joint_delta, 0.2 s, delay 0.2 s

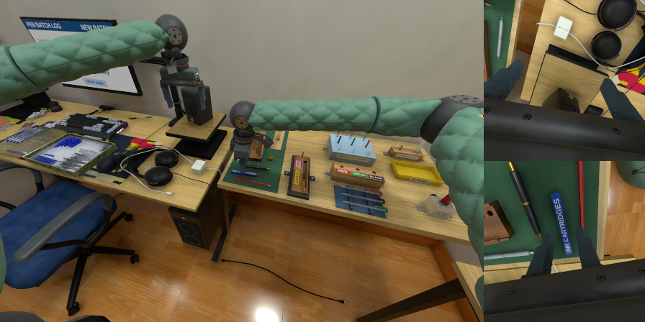R joints 91 24 -96 112 88 -85 1, 644 70 47, 0 0 -100, -100 5 0, 32. L joints 102 55 -89 109 99 -98 54, 733 286 236, 0 0 -100, 0 100 0, 110. Torso joints 559. Camera 146 14 523, 74 9 -67, 13 -99 0

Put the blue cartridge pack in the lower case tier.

R498500499499498501500490
